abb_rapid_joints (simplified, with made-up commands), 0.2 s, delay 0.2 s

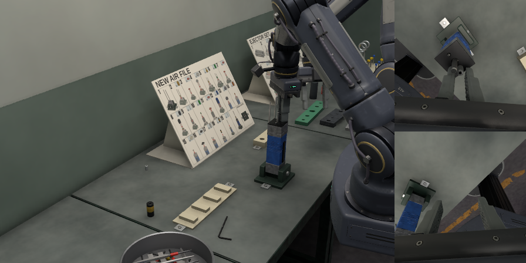R joints 27 10 1 120 -8 58 40, 289 -303 181, -17 30 -94, -86 -50 0, 55. L joints -35 51 23 90 -34 63 -70, 354 -137 200, 0 0 -100, 58 -81 0, 14. Torso joints 541. Base. Camera 77 1126 721, 36 -84 -41, -92 -39 -2
T_ROB_R: MoveAbsJ [27.3,9.8,1.4,120.3,-7.9,58.1,40.3], v10, fine, tool0;
T_ROB_R: g_MoveTo 55.1;
T_ROB_L: MoveAbsJ [-35.3,51.1,22.9,90.0,-33.7,63.4,-70.2], v10, fine, tool0;
T_ROB_L: g_MoveTo 14.4;
Set_torso [541.2];
Set_base [0.0,0.0,0.0];

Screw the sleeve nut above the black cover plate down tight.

T_ROB_R: MoveAbsJ [27.3,9.8,1.4,120.3,-7.9,58.1,40.4], v10, fine, tool0;
T_ROB_L: MoveAbsJ [-43.1,50.0,10.4,88.4,-23.5,60.8,-24.2], v300, fine, tool0;
Set_base [0.1,0.1,0.0];
